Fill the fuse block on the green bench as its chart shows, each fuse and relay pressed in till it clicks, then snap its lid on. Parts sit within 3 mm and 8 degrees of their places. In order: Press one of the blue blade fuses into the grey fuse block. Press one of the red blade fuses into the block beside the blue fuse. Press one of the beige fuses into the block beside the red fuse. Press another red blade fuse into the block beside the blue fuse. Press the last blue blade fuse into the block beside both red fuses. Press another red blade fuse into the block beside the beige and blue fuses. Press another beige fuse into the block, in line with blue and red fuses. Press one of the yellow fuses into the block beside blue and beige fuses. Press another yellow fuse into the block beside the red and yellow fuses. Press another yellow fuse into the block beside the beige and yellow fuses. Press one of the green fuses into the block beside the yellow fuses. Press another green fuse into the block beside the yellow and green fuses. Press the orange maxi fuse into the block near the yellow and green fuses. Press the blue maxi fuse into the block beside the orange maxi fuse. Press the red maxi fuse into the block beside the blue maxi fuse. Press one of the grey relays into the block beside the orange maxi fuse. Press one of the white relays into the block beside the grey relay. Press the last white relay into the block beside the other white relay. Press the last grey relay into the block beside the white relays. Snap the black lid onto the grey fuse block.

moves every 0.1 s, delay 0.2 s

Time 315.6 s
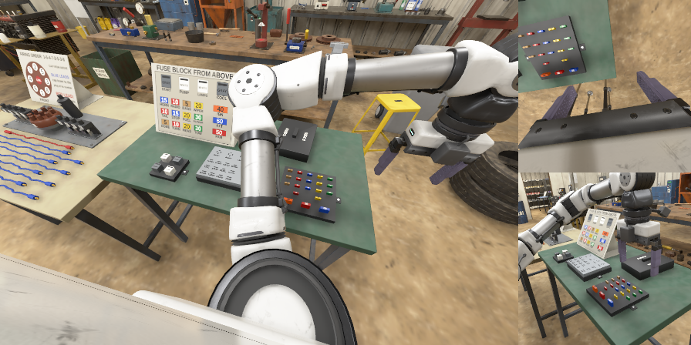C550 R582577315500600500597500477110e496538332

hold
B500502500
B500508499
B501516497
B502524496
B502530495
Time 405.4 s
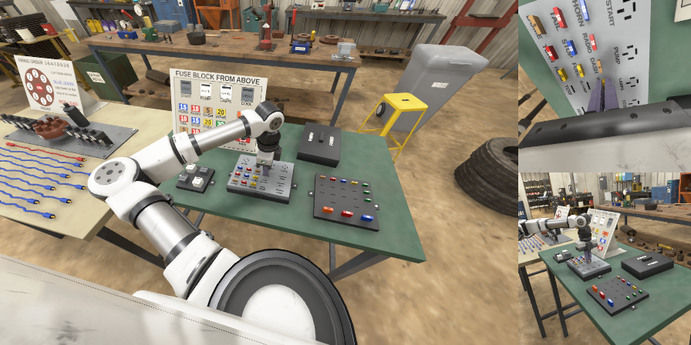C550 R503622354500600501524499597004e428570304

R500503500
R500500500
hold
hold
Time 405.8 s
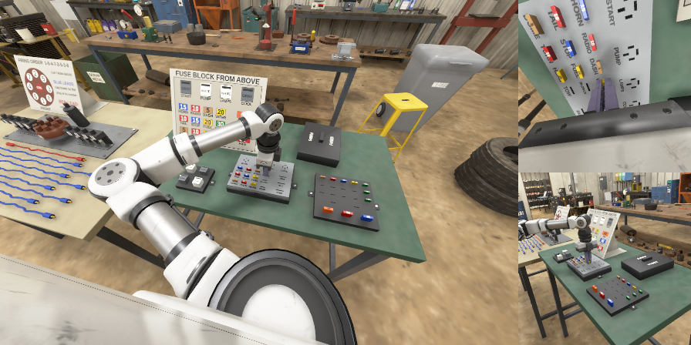C550 R503622354500600500524500597004e428569303

R500500500500500500516
hold
hold
hold
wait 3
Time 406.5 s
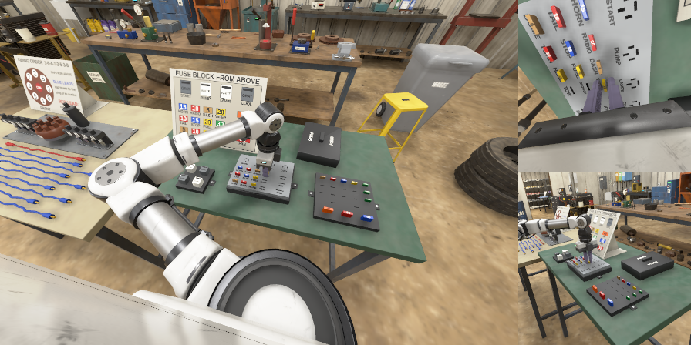C550 R503622354500600500524500597020e428570304

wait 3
R500493500
R502487500
R514484496
R529486491
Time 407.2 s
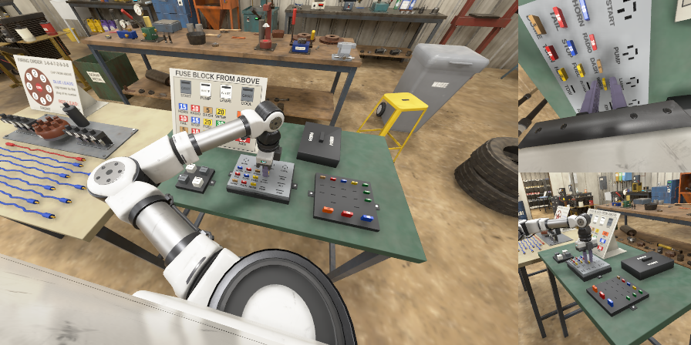C550 R503620354500600500524500597020e428569303

R541491488
R547496486
R549499485e529499529
R550500485
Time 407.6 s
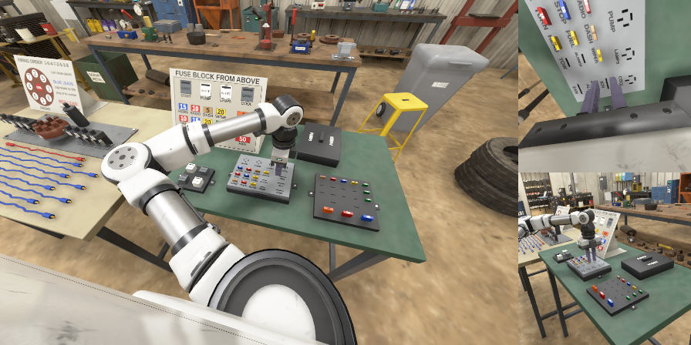C550 R519615349500600500524500597020e437564313

R550501485
R550500485
R550500485
R550500486
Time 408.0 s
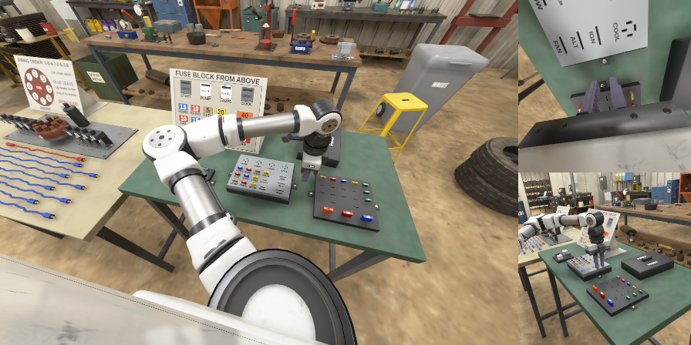C550 R538615343500600500524500597020e448564322

R550500486
R550500485
R550500484
R550500485
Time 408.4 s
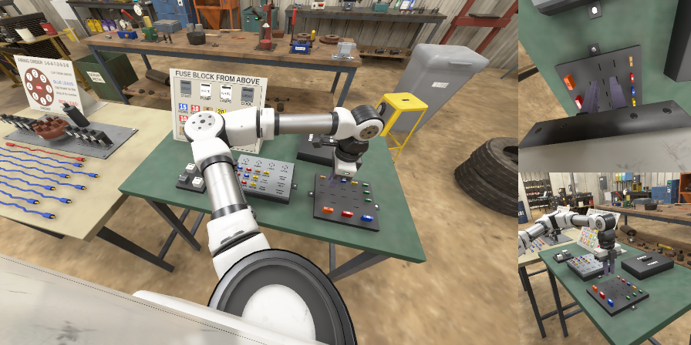C550 R560615337500600500524500597020e467561332

R549502486
R547507486
R536514489e537508504
R523519493e521514503
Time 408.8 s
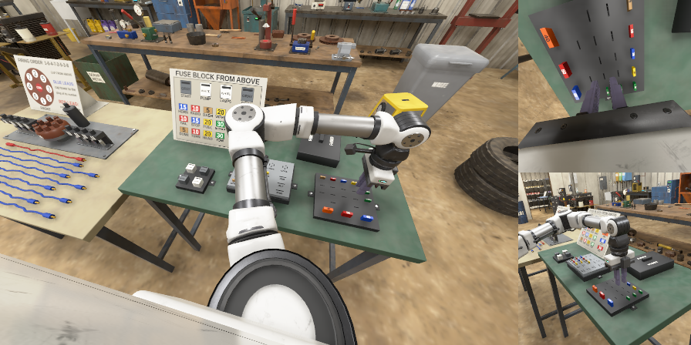C550 R584616330499600500524500597020e494560338

R510517498e508512502
R503511499e501507501
R500505500e499501500
Re499500500
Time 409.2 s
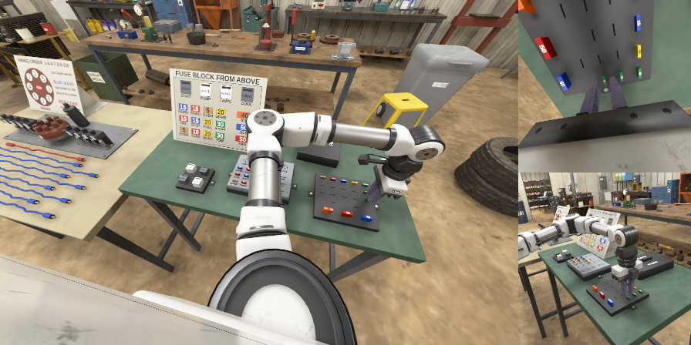C550 R590623328500600500524500597020e500564339

hold
hold
R500506500
R501511499
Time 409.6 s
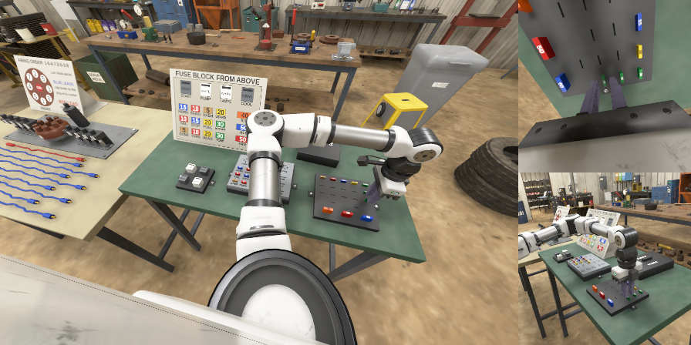C550 R590624328500600500524500597020e500564339

R501511499
R500508500
hold
hold
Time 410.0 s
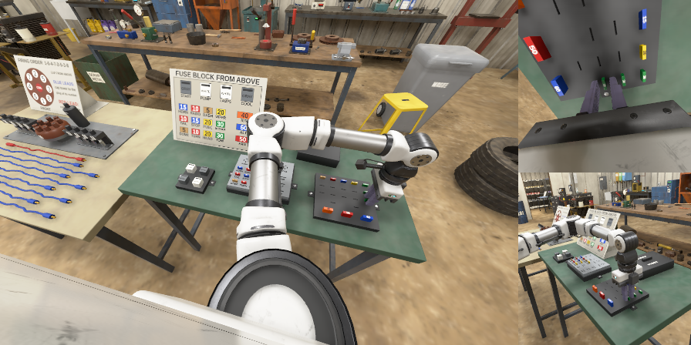C550 R590628328500600500524500597020e500566339

R500500500500500500480
hold
hold
hold
hold
